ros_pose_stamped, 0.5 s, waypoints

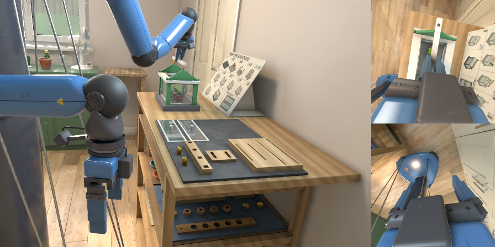R 225 -235 45, 0 0 -100, 0 -100 0, 94. L 279 728 234, -16 48 -86, 95 31 -1, 13. Base. Camera 374 -694 393, -2 94 -33, 100 5 8
right_pose: {position: {x: 0.2252, y: -0.2345, z: 0.0448}, orientation: {x: 1.000, y: 0.000, z: 0.000, w: 0.000}}
right_gripper: {position: 0.0940}
left_pose: {position: {x: 0.2795, y: 0.7278, z: 0.2337}, orientation: {x: -0.570, y: -0.779, z: -0.149, w: 0.213}}
left_gripper: {position: 0.0127}
base: {forward: 0.0000, left: 0.0000, turn_left: 0.000}

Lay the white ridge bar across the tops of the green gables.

right_pose: {position: {x: 0.2251, y: -0.2346, z: 0.0448}, orientation: {x: 1.000, y: 0.000, z: 0.000, w: 0.000}}
left_pose: {position: {x: 0.2789, y: 0.7275, z: 0.2222}, orientation: {x: -0.570, y: -0.779, z: -0.150, w: 0.213}}
left_gripper: {position: 0.0000}
base: {forward: -0.0001, left: 0.0001, turn_left: 0.000}
